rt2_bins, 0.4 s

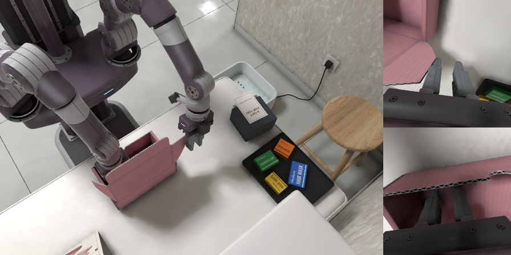R 400 -55 713, 0 0 -100, -2 100 0, 24. L 498 180 831, 21 -20 -96, -1 98 -21, 24. Base. Camera 843 -113 1754, -37 30 -88, 60 80 2

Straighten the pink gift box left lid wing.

0 128 128 128 128 128 128 183 94 106 128 128 129 128 186 128 128 128
